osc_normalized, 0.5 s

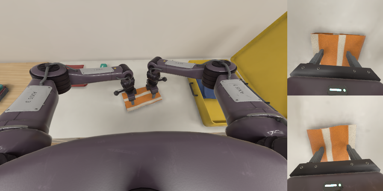R 521 -87 44, -1 0 -100, -96 -28 1, 76. L 476 73 38, -1 0 -100, 96 28 -1, 76. Base. Head -3 60. Camera 124 -4 704, 49 -3 -87, -5 -100 0

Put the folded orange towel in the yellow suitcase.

[0.002, 0.001, -0.105, 0.000, 0.000, 0.000, -0.37, 0.000, 0.004, -0.096, 0.000, 0.000, 0.000, -0.38, 0.000, 0.000, 0.000, 0.000, 0.000]
